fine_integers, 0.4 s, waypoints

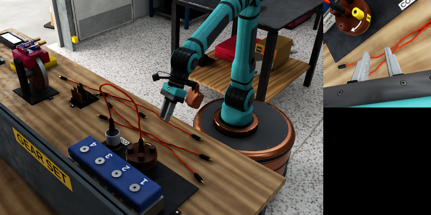R 659 360 139, 46 26 -85, 7 -96 -26, 30. Camera 1064 1337 929, -30 -76 -58, -93 38 -1
65927,35963,13851,-27870,-148,-6921,3048

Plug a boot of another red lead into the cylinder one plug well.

66548,24666,13308,-25241,8307,-1086,3048
